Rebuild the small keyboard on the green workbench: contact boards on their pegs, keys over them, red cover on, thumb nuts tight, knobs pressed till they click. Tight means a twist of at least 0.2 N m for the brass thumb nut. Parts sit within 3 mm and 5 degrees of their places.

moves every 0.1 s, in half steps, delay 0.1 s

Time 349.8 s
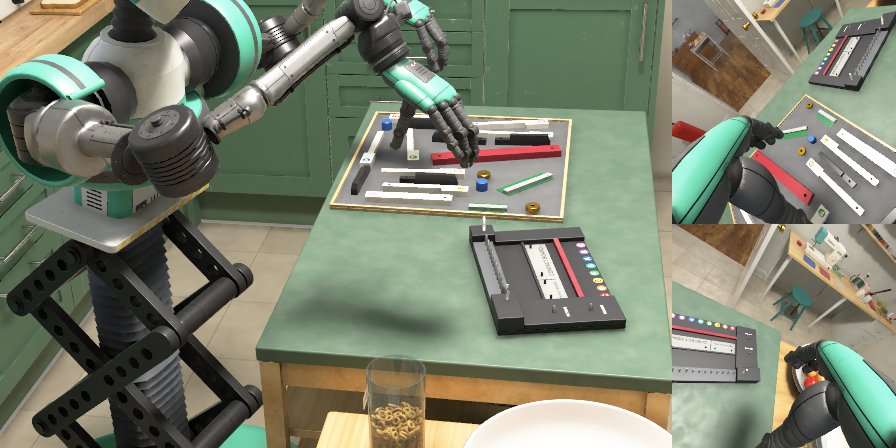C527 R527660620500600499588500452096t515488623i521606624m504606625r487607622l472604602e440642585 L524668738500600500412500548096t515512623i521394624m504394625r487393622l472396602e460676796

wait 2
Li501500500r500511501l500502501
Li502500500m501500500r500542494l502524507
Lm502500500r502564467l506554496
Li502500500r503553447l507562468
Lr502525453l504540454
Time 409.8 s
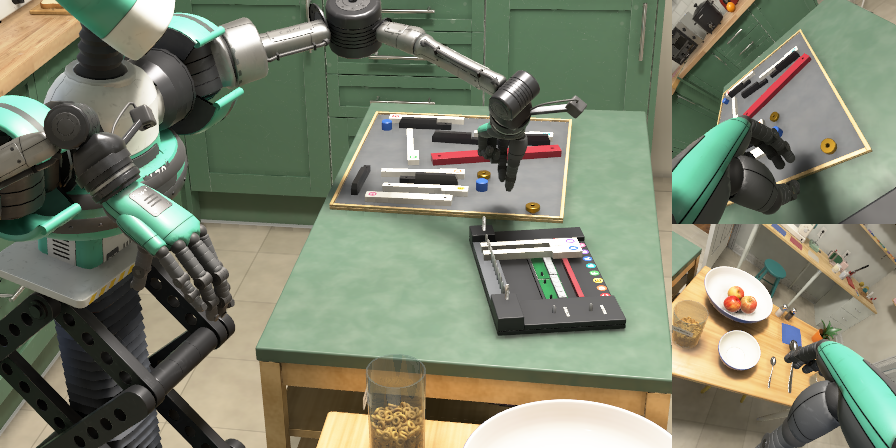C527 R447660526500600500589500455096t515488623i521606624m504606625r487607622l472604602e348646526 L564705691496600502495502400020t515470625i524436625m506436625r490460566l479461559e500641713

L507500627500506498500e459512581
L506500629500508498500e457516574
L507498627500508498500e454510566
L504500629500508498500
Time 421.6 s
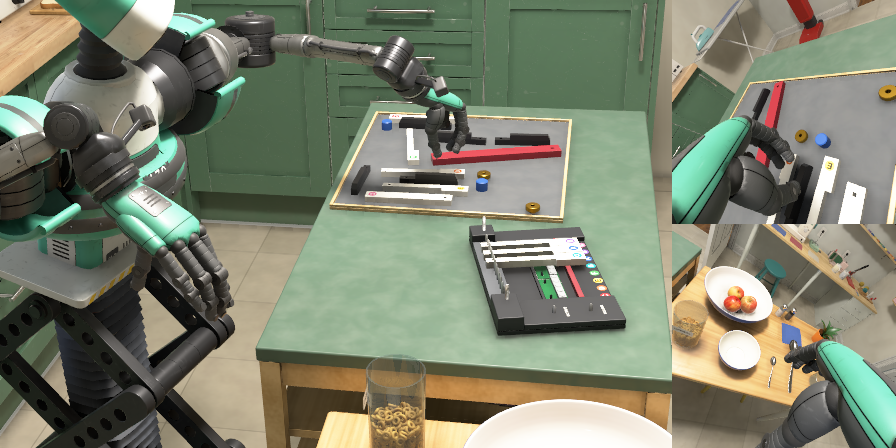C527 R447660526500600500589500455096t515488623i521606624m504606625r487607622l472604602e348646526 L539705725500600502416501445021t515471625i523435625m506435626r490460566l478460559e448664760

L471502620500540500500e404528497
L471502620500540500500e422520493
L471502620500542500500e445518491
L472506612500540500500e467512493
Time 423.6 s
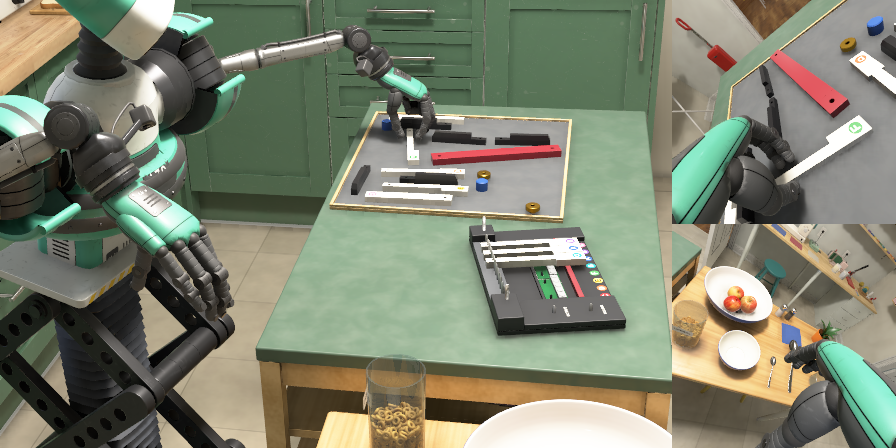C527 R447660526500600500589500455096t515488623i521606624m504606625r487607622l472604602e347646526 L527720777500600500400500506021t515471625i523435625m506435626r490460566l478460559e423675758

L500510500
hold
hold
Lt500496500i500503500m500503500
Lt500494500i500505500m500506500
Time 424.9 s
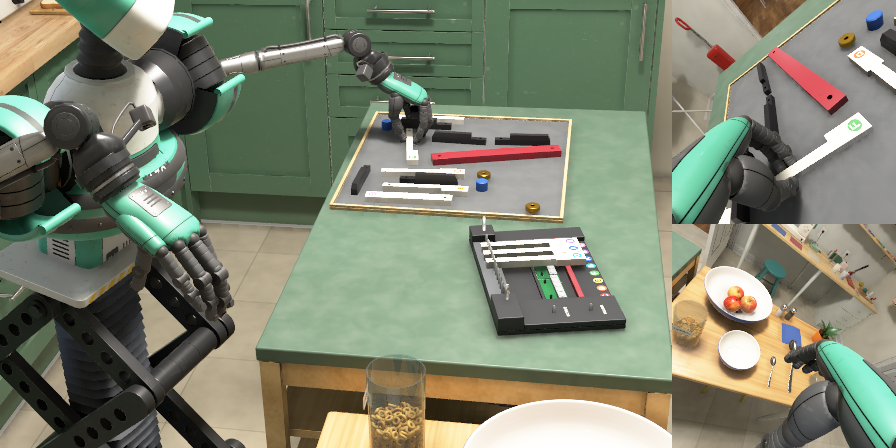C527 R447660526500600500589500455096t515488623i521606624m504606625r487607622l472604602e347646526 L527722777500600500400500506008t515465624i524442625m506442626r490460565l479460559e423676757

Lt502482494r500500497
Li498508497r500500497l500500498
Ll500500498
Lr500500497l500499498
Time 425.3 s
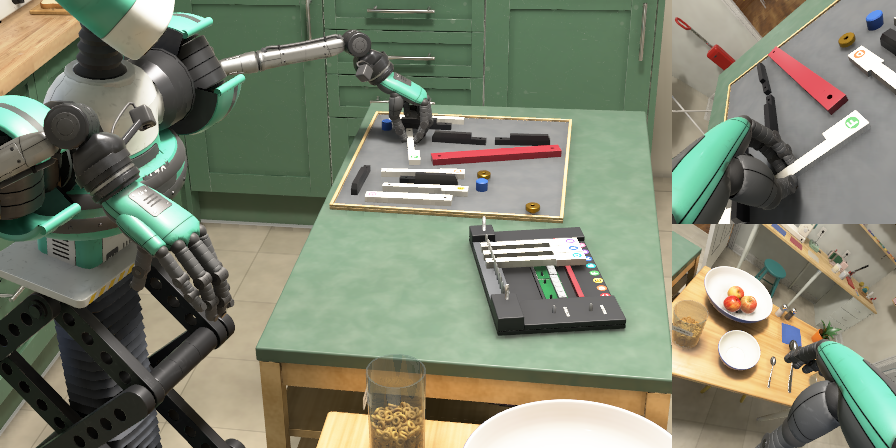C527 R447660526500600500589500455096t515488623i521606624m504606625r487607622l472604602e347646526 L527722777500600500400500506007t515464624i524441625m506442626r490460561l479460555e423676758

hold
L500496500r500499497l500499498
L500480500
L501458494500498500500e500496502
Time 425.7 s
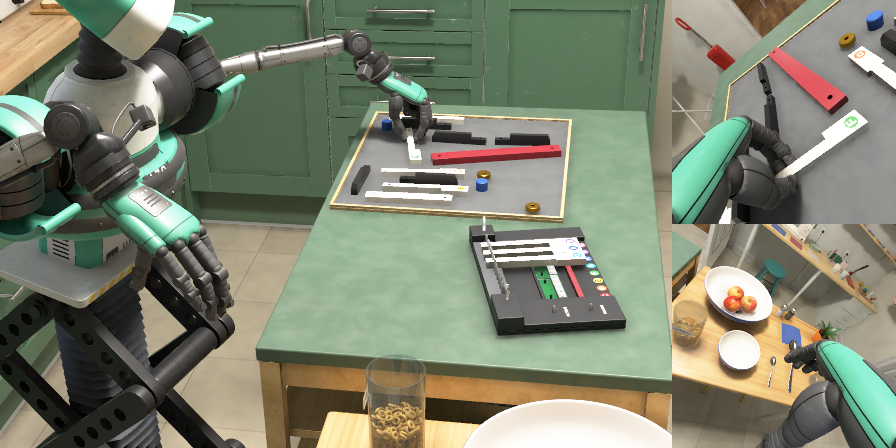C527 R447660526500600500589500455096t515488623i521606624m504606625r487607622l472604602e347646526 L527721777500600500400500506007t515464624i523441625m506442626r490460558l479459553e423676758

L507438472500492500500t501483494r500499498l500499498
L513428445500482500500
L522440414498472500500e499482506
L526464390498464498500r499498499e514486505
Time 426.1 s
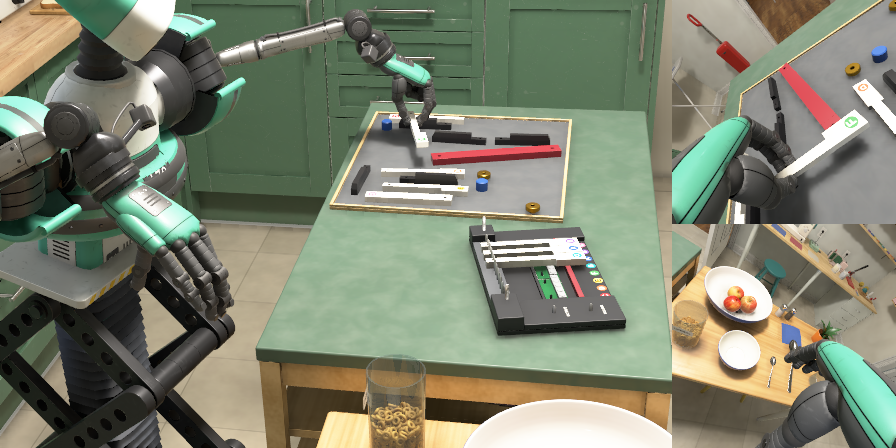C527 R446660526500600500589500455096t515488623i521606624m504606625r487607622l472604602e348646526 L530708766500600500400500494007t515464624i523441625m506442626r490459556l478458551e423672759

L531484380500462500500e528490507
L531494376498460500500e552488507
L531498376498460500500e568480508
L531500376498460498500e588472504
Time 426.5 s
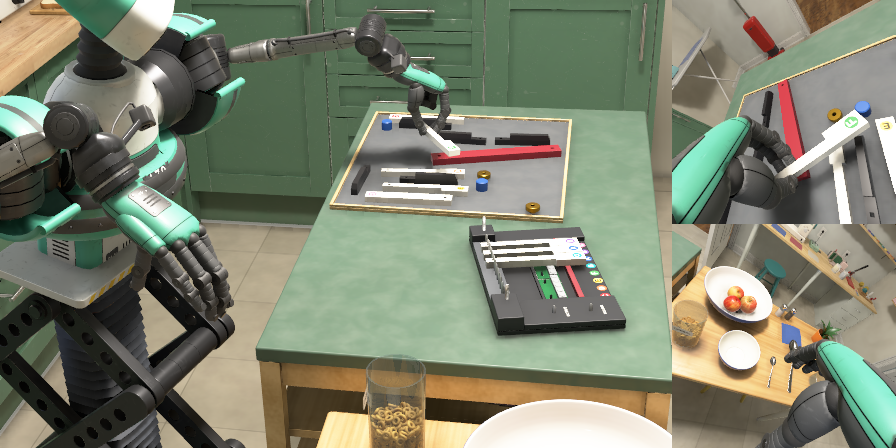C527 R447660526500600500589500455096t515488623i521606624m504606625r487607622l472604602e348646526 L535705744500600500405500469007t515464624i523441625m506442626r490457556l478458551e428671760

L531500376498460498500e607462498
L531498376498458498500e626452485
L531498376498458500500e641436469
L531498376500460500500
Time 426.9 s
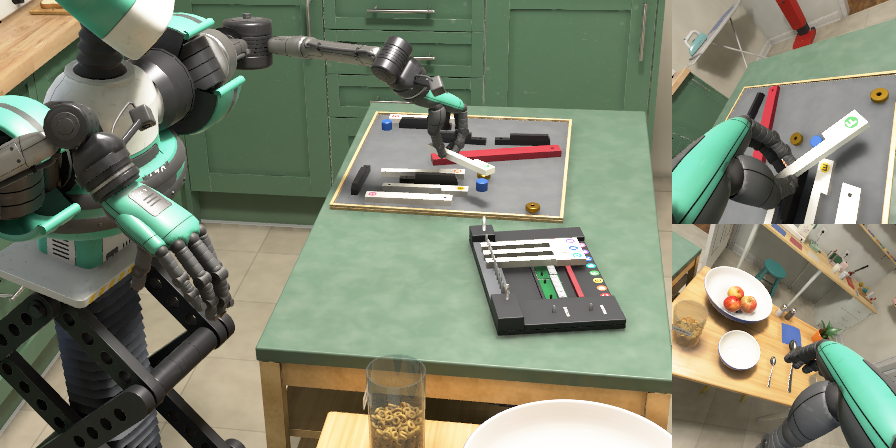C527 R447660526500600500589500455096t515488623i521606624m504606625r487607622l472604602e348646526 L541705718502600500418502442007t515464624i523441625m506442626r490457556l478458551e450663759

L529500374500460500500
L531498374498460498500e637420402
L531498374498460500500e621426382
L531496376498460500500
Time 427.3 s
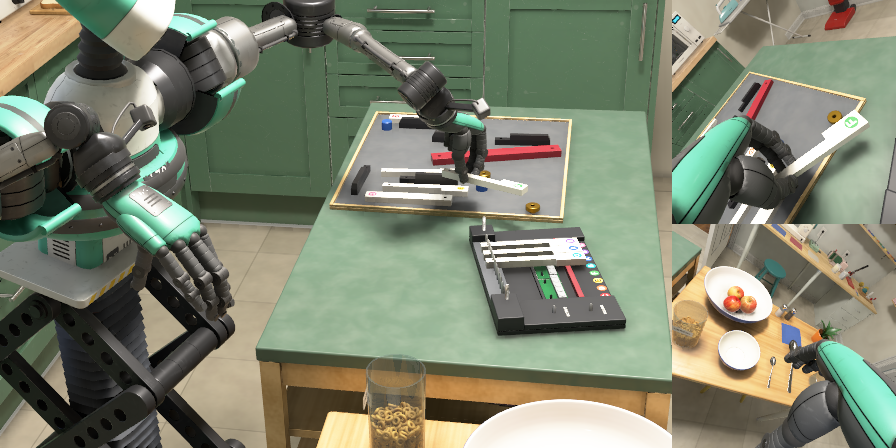C527 R447660526500600500589500455096t515488623i521606624m504606625r487607622l472604602e348646526 L548706692502600501439502421007t515464624i523441625m506442626r490457556l478458551e480646744

L529498374500460500500
L529498374500460498500
L529498374500460498500
L527500378500462498500e536506351
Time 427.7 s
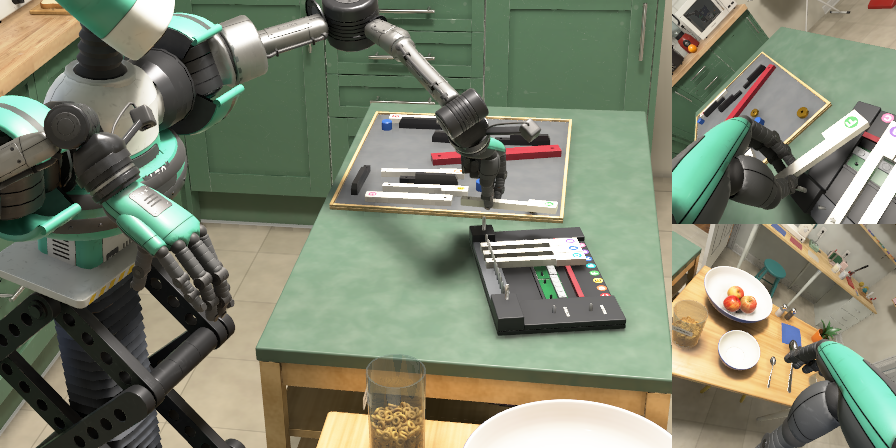C527 R447660526500600500589500455096t515488623i521606624m504606625r487607622l472604602e348646526 L554705666502600502466503406007t515464624i523441625m506442626r490457556l478458551e499638715

L524502386500464500500e520514351
L523504398498468500500e507526360
L520514415498474498500e495534379
L516520437500480498500e487538396
